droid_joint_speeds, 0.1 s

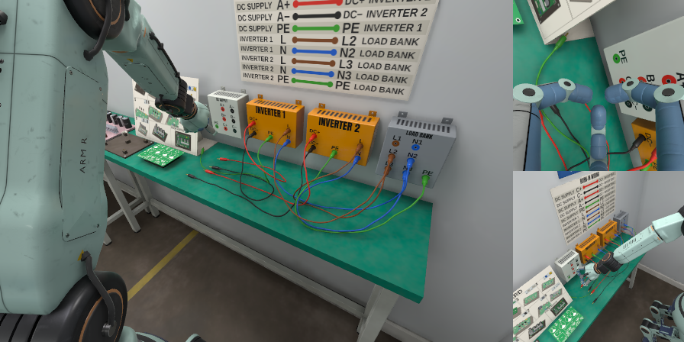R joints -32 19 105 92 -9 -25, 547 323 159, 65 30 -70, 64 -71 29, 16, tips 0 -16 133, 14 8 133, -14 8 132. Torso joints 189. Camera -2 -275 519, 66 47 -58, 55 -84 -6

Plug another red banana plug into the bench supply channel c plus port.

[0.29, -0.06, 0.04, -0.38, 0.57, -0.31, 0.89, 0.000, 0.000, 0.000, 0.000, 0.000, 0.000, 0.000, 0.000, 0.000, 0.000]
